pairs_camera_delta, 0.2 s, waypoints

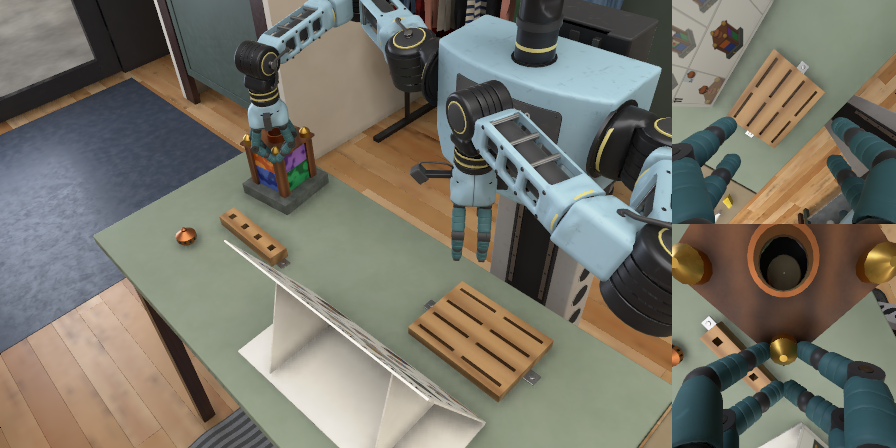R -132 -154 1270, 9 75 66, 99 -12 0, 18, tips 18 -17 130, 19 17 131, -19 5 127, -19 -6 127. L 211 11 913, 10 73 67, 18 -68 71, 79, tips 19 48 131, 19 -48 131, -19 -48 131, -19 48 131. Base. Camera 895, -10 -73 -67

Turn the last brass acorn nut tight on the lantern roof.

R: position x=-4 y=-1 z=-1 rotation rx=+1.0 ry=+7.9 rz=+7.2 grip=-15 thumb thumb_x=+0 thumb_y=+13 thumb_z=-5 index index_x=+0 index_y=-21 index_z=-9 middle middle_x=+0 middle_y=-9 middle_z=-5 ring ring_x=+0 ring_y=+9 ring_z=-4 | L: position x=+0 y=+0 z=+0 grip=+1 thumb thumb_x=+0 thumb_y=+0 thumb_z=+0 index index_x=+0 index_y=+0 index_z=+0 middle middle_x=+0 middle_y=-1 middle_z=+0 ring ring_x=+0 ring_y=+1 ring_z=+0 | base forward=+0 left=+0 turn_left=+0.0
